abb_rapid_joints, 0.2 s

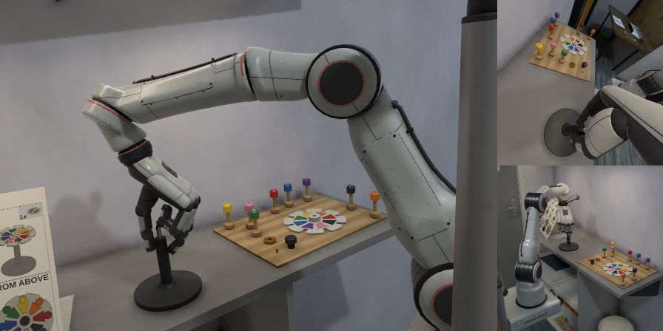R joints -39 19 79 -51 120 110, 509 301 113, 13 28 -95, -35 -89 -31, 10, tips 21 45 176, 22 89 177, 9 64 89, -14 61 80, -31 59 73. Torso joints 375. Base. Camera -257 548 469, 82 -51 -26, -55 -83 -10
MoveAbsJ [-38.7,19.2,79.5,-51.2,120.3,109.5], vmax, fine, tool0;
g_MoveTo 10.1;
Set_thumb [21.2,44.8,176.4];
Set_index [21.8,88.6,177.4];
Set_middle [8.8,63.9,88.8];
Set_ring [-14.2,60.8,79.8];
Set_little [-31.0,59.3,72.5];
Set_torso [374.9];
Set_base [0.0,0.0,0.0];

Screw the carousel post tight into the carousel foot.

MoveAbsJ [-36.8,22.3,75.0,-47.6,126.9,128.2], vmax, fine, tool0;
g_MoveTo 0.0;
Set_thumb [24.0,55.9,173.4];
Set_index [22.6,82.1,175.9];
Set_middle [8.7,64.0,88.8];
Set_ring [-14.8,60.5,80.2];
Set_little [-30.2,58.9,73.0];
Set_base [-0.1,0.1,0.0];
